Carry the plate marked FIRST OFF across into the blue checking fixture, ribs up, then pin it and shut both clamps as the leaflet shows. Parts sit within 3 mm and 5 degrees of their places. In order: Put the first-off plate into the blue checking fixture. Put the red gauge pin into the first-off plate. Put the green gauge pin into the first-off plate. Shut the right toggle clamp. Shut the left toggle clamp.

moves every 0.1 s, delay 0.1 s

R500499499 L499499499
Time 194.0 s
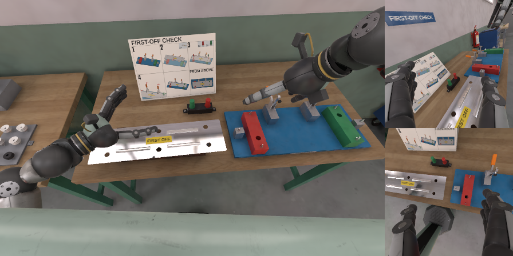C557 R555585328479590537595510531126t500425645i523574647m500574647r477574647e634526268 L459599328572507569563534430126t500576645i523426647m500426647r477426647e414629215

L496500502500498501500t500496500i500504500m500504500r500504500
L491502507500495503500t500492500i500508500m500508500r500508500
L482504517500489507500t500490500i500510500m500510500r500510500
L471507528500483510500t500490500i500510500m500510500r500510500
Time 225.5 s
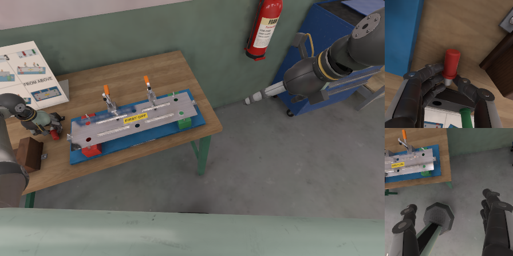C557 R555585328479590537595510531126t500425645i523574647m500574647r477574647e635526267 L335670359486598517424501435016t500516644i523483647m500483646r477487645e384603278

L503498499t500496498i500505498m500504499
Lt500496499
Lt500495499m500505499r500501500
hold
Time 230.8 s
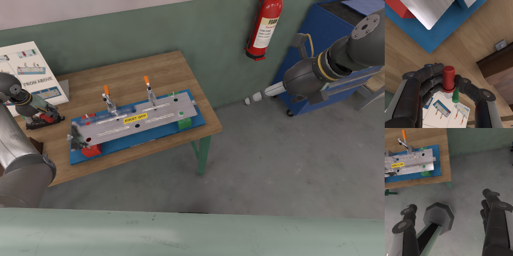C557 R555585328479590537595510531126t500425645i523574647m500574647r477574647e635526267 L342646363476595518465509407017t500518643i523482646m500482646r477481646e397609284

L517472508517471501500
L520477503520473499500
L522481499521476499500
L522485494522479498500
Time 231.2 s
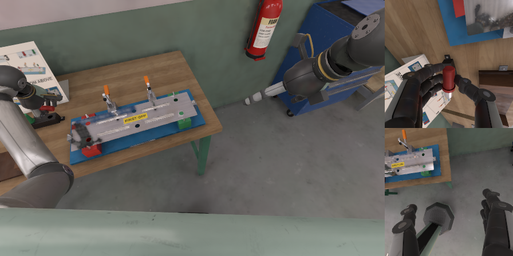C557 R555585328479590537595510531126t500425645i523574647m500574647r477574647e634526267 L350636366467589532504536407017t500518643i523482646m500482646r477481646e406618279

L522488491523482498500
L521491487524486498500
L520492485524489499500
L519493484524492498500
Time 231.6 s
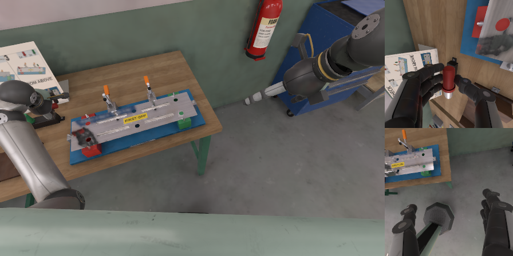C557 R555585328479590537595510531126t500425645i523574647m500574647r477574647e634526267 L359632361461575553526565428017t500518643i523482646m500483646r477481646e411628259

L518494484523495498500
L519496484523497496500e500506437
L521497483524499494500e513505443
L522498483524500491500e529507455
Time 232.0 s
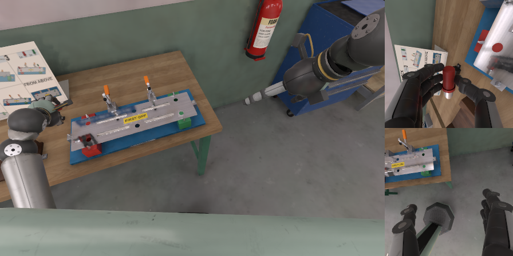C557 R555585328479590537595510531126t500425645i523574647m500574647r477574647e634526268 L367630356462556574535583456017t500518643i523482646m500483646r477481646e413632234

L522500484524501488500e536506464
L522502485522503484500
L522506486520504481500
L520509486518505477500
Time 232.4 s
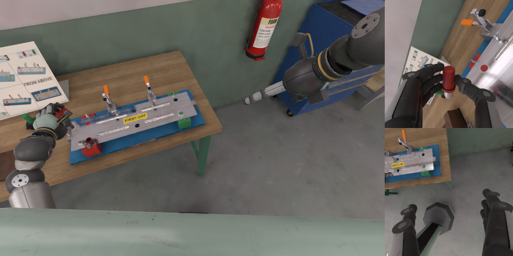C557 R555585328479590537595510531126t500425645i523574647m500574647r477574647e634526268 L377630350475537590554582481017t500518643i523482646m500483646r477481646e426633221

L519511486516505474500
L517512486514505472500
L514513487513505471500
L512512487511505469500
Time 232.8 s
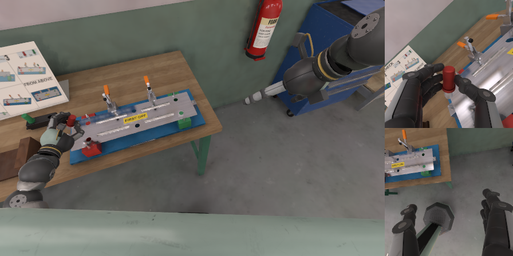C557 R555585328479590537595510531126t500425645i523574647m500574647r477574647e634526268 L385636344494523597583556491017t500518643i523482646m500483646r477481646e432632214

L511511487510504468500
L508511486509503468500
L506510487507503470500t500475488m500517494r500518493
L504506491505503478500
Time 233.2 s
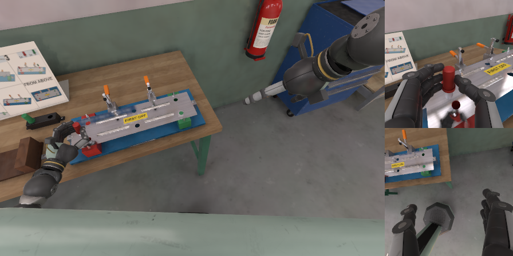C557 R555585328479590537595510531126t500425645i523574647m500574647r477574647e634526268 L389640338507511599599513491017t500518643i523482646m500483646r477481646e434632212

L502503495503502487500
L501501497501501494500
hold
L500499499500500499500
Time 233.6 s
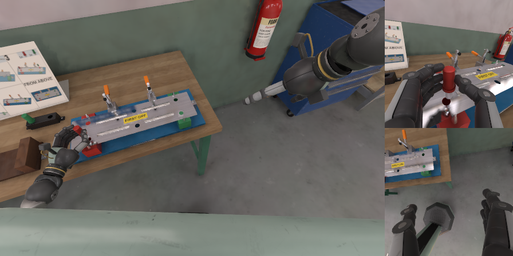C557 R555585328479590537595510531126t500425645i523574647m500574647r477574647e634526268 L390641337510507599599500490017t500518644i523482646m500483646r477481646e434632212

hold
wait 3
L499500499
hold
hold
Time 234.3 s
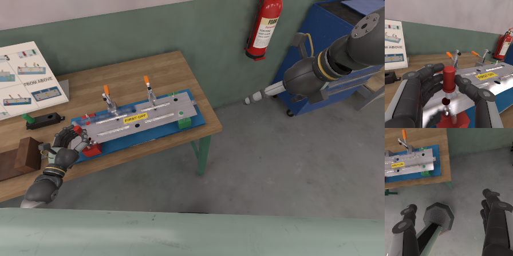C557 R555585328479590537595510531126t500425645i523574647m500574647r477574647e634526268 L389641337510507599599499490017t500518644i523482646m500483646r477481646e434632213

hold
L499500499501500501500
L499503500501500503500
L499505500500500505500
L499505500500500504500
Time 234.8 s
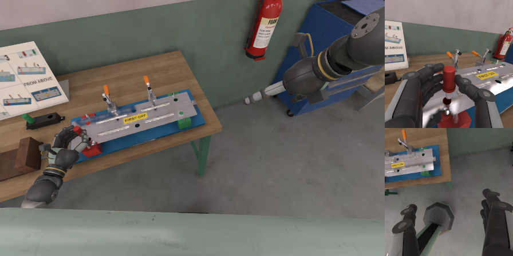C557 R555585328479590537595510531126t500425645i523574647m500574647r477574647e634526268 L389642337510507599599502490017t500518644i523482646m500483646r477481646e434632213

L499505499500500503500
L499505499500500503500
L500505499
L500505499
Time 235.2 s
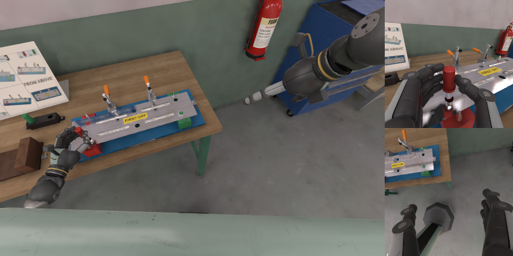C557 R555585328479590537595510531126t500425645i523574647m500574647r477574647e634526268 L389645337510508599599507490017t500518644i523482646m500483646r477481646e433632213

L500505499
L500504499
L500504499
L500505499
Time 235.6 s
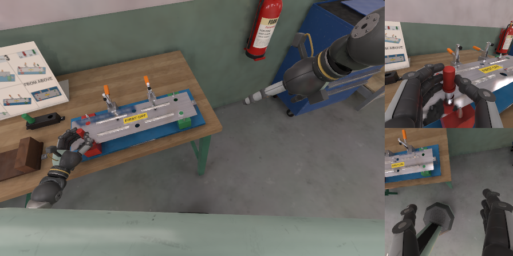C557 R555585328479590537595510531126t500425645i523574647m500574647r477574647e634526268 L389647337510507599599507490017t500518644i523482646m500483646r477482646e433632213

L499505499
L499505500
L499505500
L499504499
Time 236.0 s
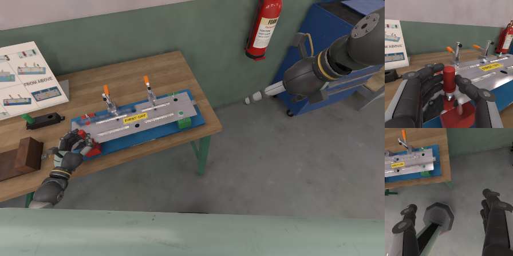C557 R555585328479590537595510531126t500425645i523574647m500574647r477574647e634526268 L389650337510508599599507490017t500518644i523482646m500483646r477482646e433632213

L499503499
hold
L499500500
L499500500
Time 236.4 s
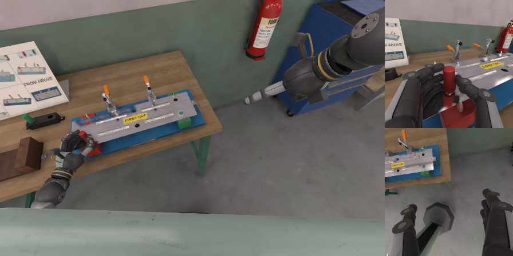C557 R555585328479590537595510531126t500425645i523574647m500574647r477574647e634526268 L389651337510508599599507490017t500518644i523482646m500483646r477482646e433632213

hold
hold
Lt500478490i500514495m500514494r500514494
L499498499t500491497i500506498m500506498r500506498
Lt500501500i500499500m500499500r500500501
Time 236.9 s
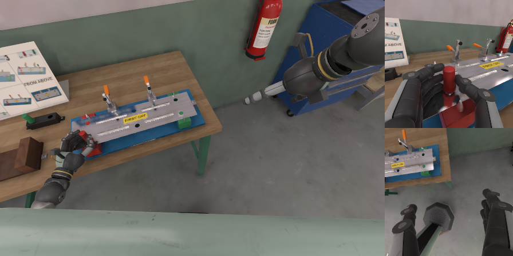C557 R555585328479590537595510531126t500425645i523574647m500574647r477574647e634526268 L389651337510508599599507490018t500519644i523482646m500483646r477482646e433632213

Lr500499500
Li500499500m500499500r500499500
Lt500500499i500499500m500499500r500499500
Lt500501500i500497500m500498500r500497500
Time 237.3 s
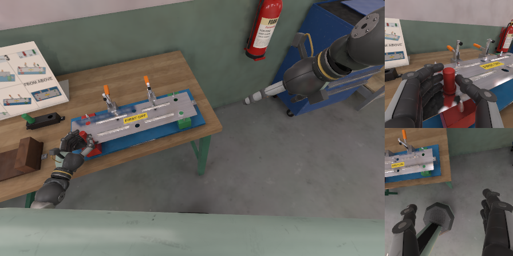C557 R555585328479590537595510531126t500425645i523574647m500574647r477574647e634526268 L389651337510508599599507490022t500521644i523481646m500481646r477481646e433632213

Lt500506500i500493500m500493500r500493500
Lt500512500i500490500m500490500r500490500
Lt500513500m500491500
Lt500507500
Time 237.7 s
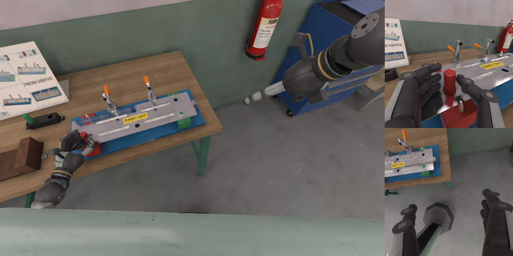C557 R555585328479590537595510531126t500425645i523574647m500574647r477574647e634526268 L389651337510507599599507490040t500530644i523472646m500472646r477472646e433632213

Lt500502500
L500498499
L500495499
L501489499
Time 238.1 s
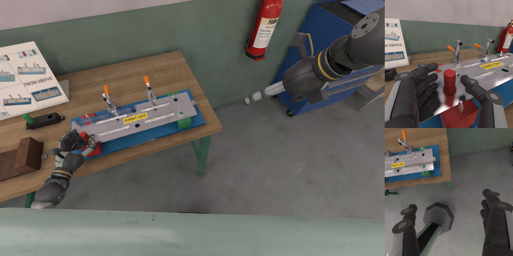C557 R555585328479590537595510531126t500425645i523574647m500574647r477574647e634526268 L389650337510507599599507490045t500532644i523470646m500470646r477471646e433632213

L501482499
L499473500501499500500
L495467501501496499500
L482470504500489494500
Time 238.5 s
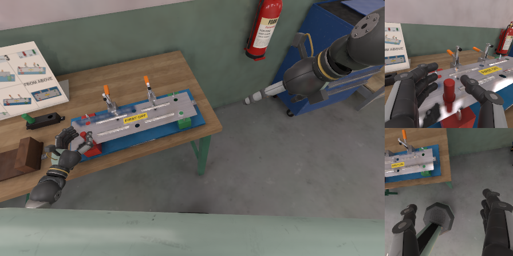C557 R555585328479590537595510531126t500425645i523574647m500574647r477574647e634526268 L389641338509507599599507491044t500532644i523470646m500470646r477471646e435632213

L468479507500481490500
L459487510499478489500
L455494510496477488500
L454500511492478489500
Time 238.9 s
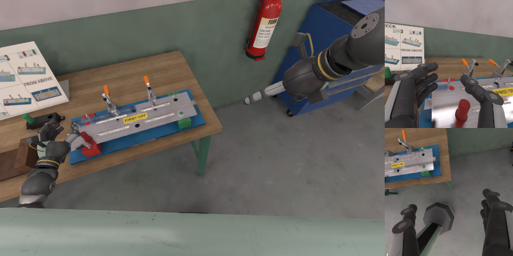C557 R555585328479590537595510531126t500425645i523574647m500574647r477574647e634526268 L374633342483510598598494518044t500532644i523470646m500470646r477471646e441635222

L454505511489479490500
L456510512486482490500
L459513513484485491500
L460513515481488492500
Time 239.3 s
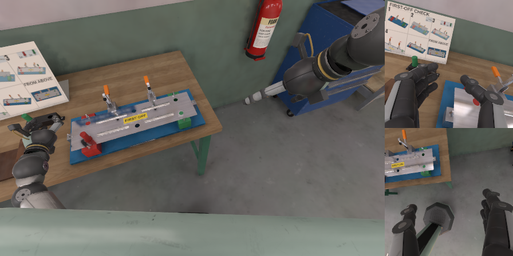C557 R555585328479590537595510531126t500425645i523574647m500574647r477574647e634526268 L355637347460530586588486546044t500532644i523470646m500470646r477470646e436636237

L462513515479491493500
L462511515478493494500
L464509515477495494500
L463504513476498493500
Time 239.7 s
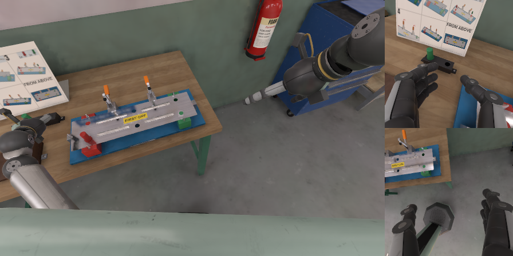C557 R555585328479590537595510531126t500425645i523574647m500574647r477574647e634526268 L338643354454558567580495560044t500532644i523470646m500470646r477470646e419632253

L462500512477499493500
L465497511480500493500
L469497510484501493500
L473497510488502493500
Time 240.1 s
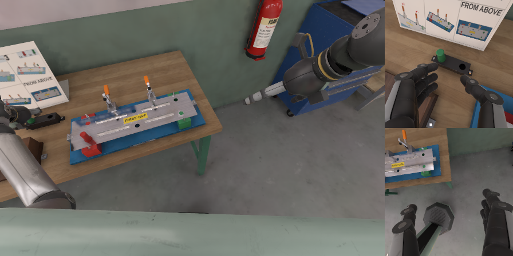C557 R555585328479590537595510531126t500425645i523574647m500574647r477574647e635526267 L323645360460580544580506560044t500532644i523470646m500470646r477470646e400620270

L476499510491502494500
L480502512495501495500
L484505513498500496500
L489505509500500497500
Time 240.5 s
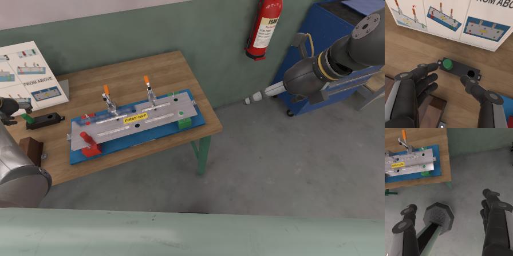C557 R555585328479590537595510531126t500425645i523574647m500574647r477574647e635526267 L313646365469588535582506557044t500532644i523470646m500470646r477470646e390607280

L495503505
L498500502
L500499501
hold
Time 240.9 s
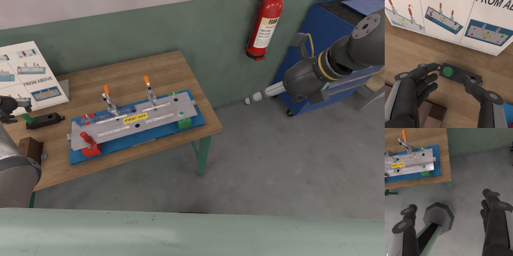C557 R555585328479590537595510531126t500425645i523574647m500574647r477574647e635526267 L310648368470589535582505557044t500532644i523470646m500470646r477470646e389604282

L501499500
hold
hold
hold
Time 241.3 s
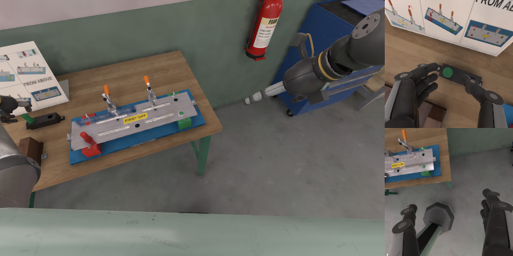C557 R555585328479590537595510531126t500425645i523574647m500574647r477574647e635526267 L310648368470589535582505557044t500532644i523470646m500470646r477470646e389604282

hold
hold
L502498498
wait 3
L500503500t500498500i500503500m500503500r500502500
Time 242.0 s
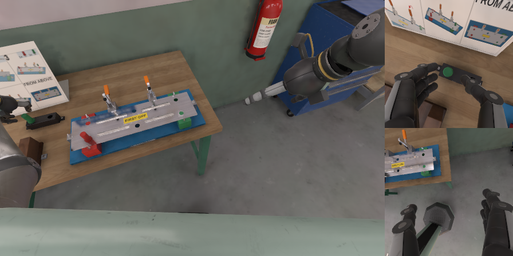C557 R555585328479590537595510531126t500425645i523574647m500574647r477574647e635526267 L311648368470589535582505557044t500532644i523470646m500470646r477470646e389604282

L500509502t500494500i500506500m500506500r500506500
L498516504500500499500t500491500i500509500m500509500r500509500
L497521504t500489500i500511500m500511500r500511500
L497518503t500489500i500511500m500511500r500511500
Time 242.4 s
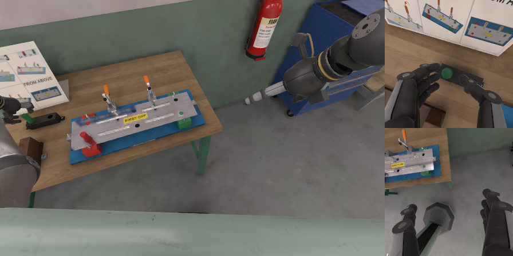C557 R555585328479590537595510531126t500425645i523574647m500574647r477574647e635526267 L310653369471589535582504557032t500526644i523477646m500477646r477477646e387602283

L498512502t500490500i500505500m500499500r500504500
Lt500496500i500504500r500504500
L501501499t500497498i500502499m500505498r500501499
Lt500488494i500508497m500516496r500507497
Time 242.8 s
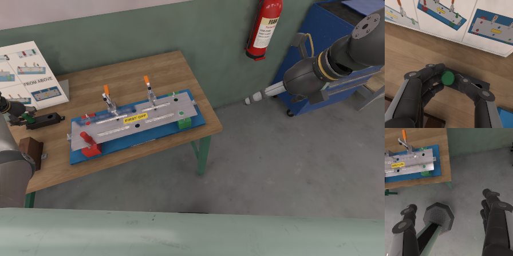C557 R555585328479590537595510531126t500425645i523574647m500574647r477574647e635526267 L309658370471589535582504557022t500518645i523485646m500478647r477484646e387600284

L501498498t500477488i500512495m500519495r500512495
L502494499t500481491i500508497m500514496r500508497
L502489499t500489496i500502500m500514496r500503500
L501479499t500494498i500498501m500517495r500498502
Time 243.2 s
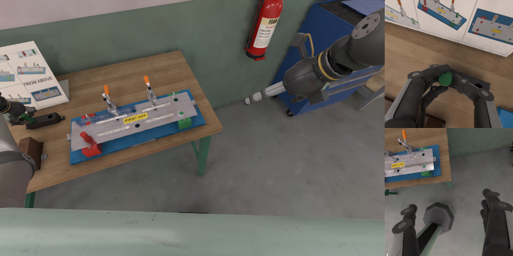C557 R555585328479590537595510531126t500425645i523574647m500574647r477574647e635526267 L309657370471589535582504557018t500512642i523494643m500477648r477494642e387601284

L502470499t500493497i500499500m500519494
L504461499502499502500t500491496i500501500m500519494r500501500
L508457497504498504500t500489495i500503499m500519494e506510494
L519460494505497505500t500488495m500520494r500503499e513520490
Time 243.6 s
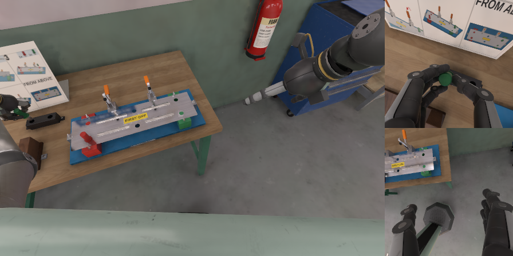C557 R555585328479590537595510531126t500425645i523574647m500574647r477574647e635526267 L310644370469588536581505558018t500514643i523493644m500478648r477492644e389603283

L530466492505496504500t500487494i500503499
L543478490504494503500m500521493
L551487489503492503500t500488495i500501500
L555494489502491503500t500489496m500520493
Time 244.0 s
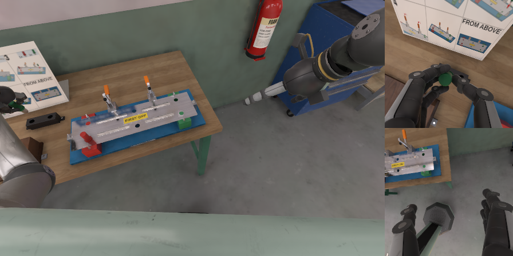C557 R555585328479590537595510531126t500425645i523574647m500574647r477574647e635526267 L324632366461583540576505565018t500513643i523495643m500478648r477495643e399616275

L555495488502491503500t500490496r500499500
L554495488502491502500t500491497i500500501m500519494r500499501
L553496489502491502500t500492497i500499501m500518494r500498501
L553496489502492502500
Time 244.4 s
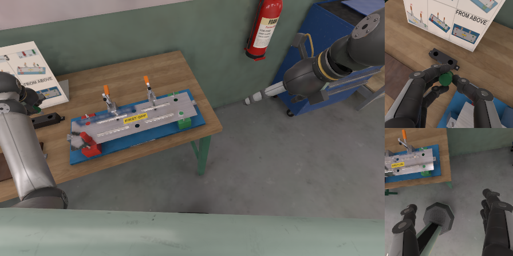C557 R555585328479590537595510531126t500425645i523574647m500574647r477574647e634526268 L349629361451580536565506576018t500514644i523494644m500479648r477494644e400623262

L554497490502493502500t500493498i500499500m500515495
L555497492502494501500t500494498r500498500e484493488
L555497494501496501500i500499500m500516495r500498501e487493497
L555498497500500501500t500494498i500499500m500515495
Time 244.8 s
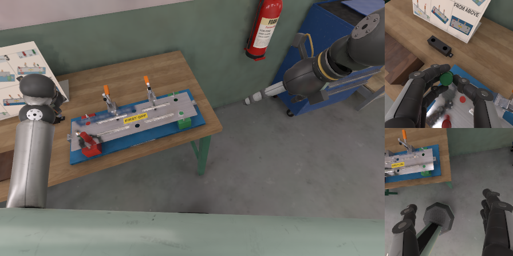C557 R555585328479590537595510531126t500425645i523574647m500574647r477574647e634527268 L370628357447577534559505581019t500515644i523493644m500479648r477492644e392620255

L554499501500503500500i500498500
L553499504500505500500t500494498m500514495
L554499507500508500500t500494498
L552500510499511499500m500513496
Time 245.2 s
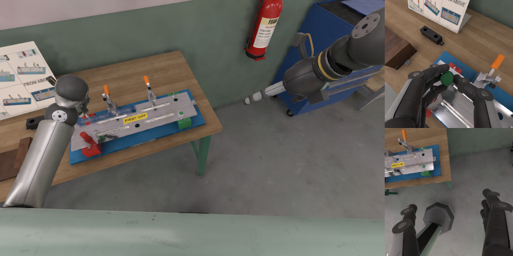C557 R555585328479590537595510531126t500425645i523574647m500574647r477574647e634526268 L393628358447576537563505578019t500516644i523492644m500480648r477491645e391618260

L551501513498514498500
L550501515498515498500
L551501516498516498500
L550501516498517499500
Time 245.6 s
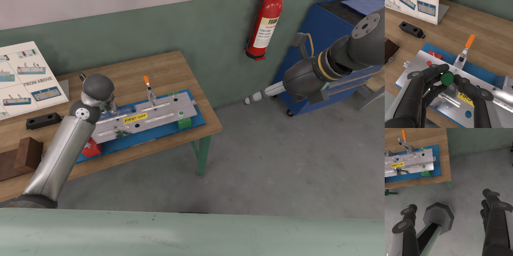C557 R555585328479590537595510531126t500425645i523574647m500574647r477574647e634526268 L415629363457578545577506563019t500516645i523491644m500480648r477491645e400621267

L551501516499518499500
L550501516499517498500e533508514
L549502516498517498500e536508514
L550501517498517498500e535506515
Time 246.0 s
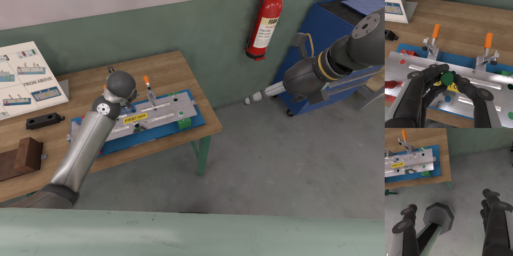C557 R555585328479590537595510531126t500425645i523574647m500574647r477574647e634526267 L438630371471580552591506541019t500516645i523491644m500480648r477491645e413624273

L549501517498516498500e533503515
L548502518498516498500e534501515
L546504519498514499500e534498516
L543508521497512499500e533495520
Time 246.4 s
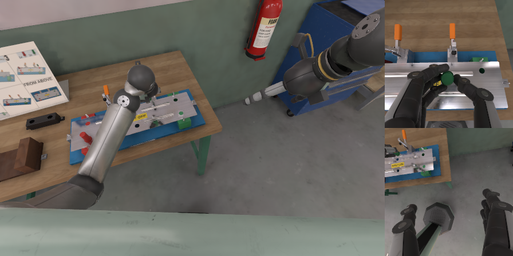C557 R555585328479590537595510531126t500425645i523574647m500574647r477574647e634526267 L459631378486583554598505518019t500516645i523491644m500480648r477491645e427624280

L538510524495509498500
L534512526494507498500i500501501m500514496
L530511525495505499500
L522509519496503500500
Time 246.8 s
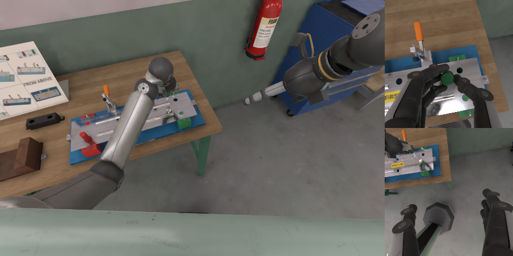C557 R555585328479590537595510531126t500425645i523574647m500574647r477574647e634526267 L477636389494587549600504505019t500516645i523491645m500480648r477491645e440619290

L513506512497502499500
L506502506t500494498i500499500m500512496
L502500502t500495498r500499500
Lm500511496
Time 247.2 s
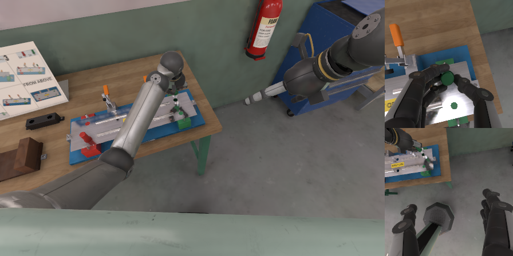C557 R555585327479590537595510531126t500425645i523574647m500574647r477574647e634526267 L482639394495589545600504503019t500517645i523492645m500480648r477491645e444616293

Li500499500
Lt500494498
Lt500492497m500511496
Lt500491497i500501499m500512496r500501500
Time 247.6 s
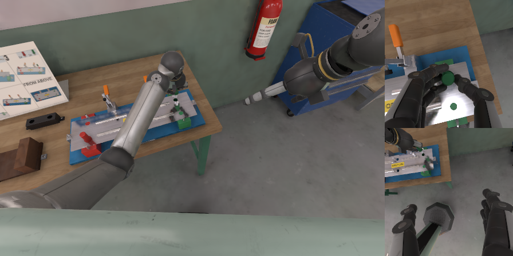C557 R555585328479590537595510531126t500425645i523574647m500574647r477574647e634526267 L483639394495589545600504503019t500517645i523491645m500481648r477491645e444616293

hold
L498499498
L497499498
L497499499
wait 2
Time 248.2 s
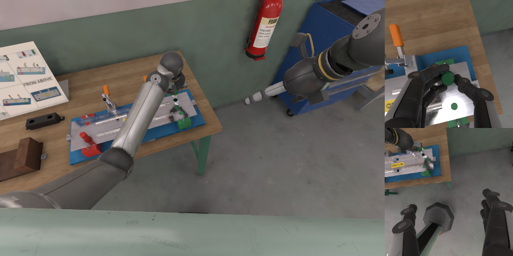C557 R555585328479590537595510531126t500425645i523574647m500574647r477574647e634526267 L482639394495589545600504503019t500517645i523492644m500481648r477491645e444617293

hold
L499502497
L498505496499500499500
L498507496
L498508497
